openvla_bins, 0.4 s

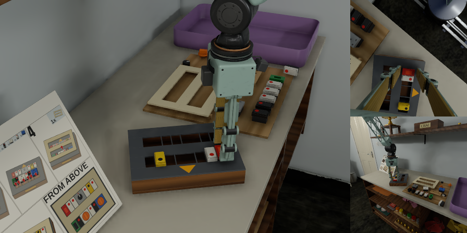R 118 64 1112, -1 83 55, 13 55 -83, 60. Base. Camera 758, -1 -83 -56

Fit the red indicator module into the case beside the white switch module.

123 121 122 128 128 128 87 128 128 128
